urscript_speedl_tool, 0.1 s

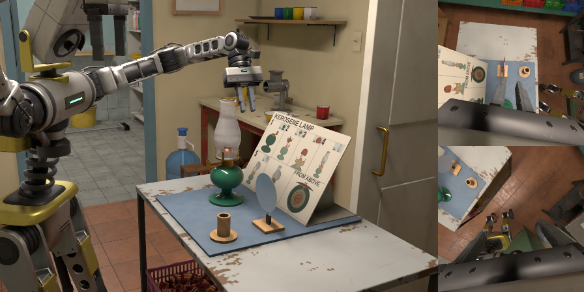R -221 72 946, 0 100 0, -15 0 -99, 110. L 87 257 1321, 16 87 -47, -96 3 -28, 20. Base. Camera 618, 0 27 96, 100 -1 0

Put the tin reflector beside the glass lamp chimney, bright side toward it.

speedl(in_tool([0.000, 0.000, 0.000, 0.00, 0.00, 0.00]), a=5) # right
rq_move(0) # right
speedl(in_tool([-0.091, 0.030, 0.265, 0.67, -0.36, -0.61]), a=5) # left
rq_move(209) # left
set_base([0.000, 0.000, 0.00])
